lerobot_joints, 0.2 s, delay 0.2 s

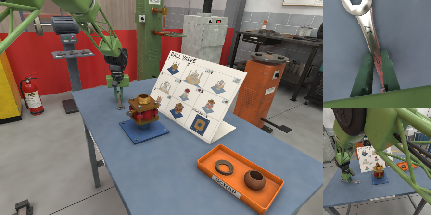R joints -16 54 81 0 45 149, 965 266 0, 0 0 -100, -73 68 0, 17. Torso joints 588. Base. Camera 291 -389 466, 76 44 -48, 52 -85 5
{"j1.pos": -16.3, "j2.pos": 54.1, "j3.pos": 81.0, "j4.pos": 0.3, "j5.pos": 44.9, "j6.pos": 148.9, "grip.pos": 16, "t1.pos": 587.9, "forward.pos": 0.0, "left.pos": 0.0, "turn_left.pos": 0.0}

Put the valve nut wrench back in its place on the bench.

{"j1.pos": -16.3, "j2.pos": 54.2, "j3.pos": 81.0, "j4.pos": 0.3, "j5.pos": 44.8, "j6.pos": 148.9, "grip.pos": 27, "t1.pos": 587.8, "forward.pos": 0.0, "left.pos": -0.1, "turn_left.pos": 0.0}
